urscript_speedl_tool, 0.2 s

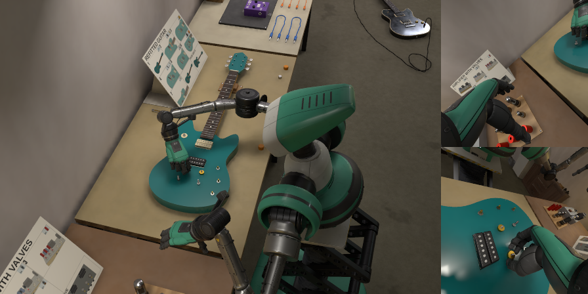R -183 1341 1125, 0 100 1, 42 1 -91, 17, tips 15 29 125, 24 63 126, 6 59 125, -10 40 66, -21 39 60. L -131 1142 667, 0 100 0, 93 0 -36, 96, tips 15 12 123, 21 -106 124, 4 -106 125, -13 -107 122, -28 -104 102. Base. Camera 1400, -2 74 68, 100 3 0

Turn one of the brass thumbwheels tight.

speedl(in_tool([0.000, 0.003, -0.001, -0.03, 0.00, 0.62]), a=5) # right
rq_move(255) # right
set_thumb([0.000, 0.035, -0.011]) # right
set_index([0.000, -0.011, -0.006]) # right
set_middle([0.000, -0.016, -0.001]) # right
set_ring([0.002, -0.001, -0.012]) # right
set_little([0.005, 0.000, -0.011]) # right
speedl(in_tool([0.000, 0.000, 0.000, 0.00, 0.00, 0.00]), a=5) # left
rq_move(0) # left
set_thumb([0.000, 0.000, 0.000]) # left
set_index([0.000, 0.000, 0.000]) # left
set_middle([0.000, 0.000, 0.000]) # left
set_ring([0.000, 0.000, 0.000]) # left
set_little([0.000, 0.000, 0.000]) # left
set_base([0.000, 0.000, 0.00])
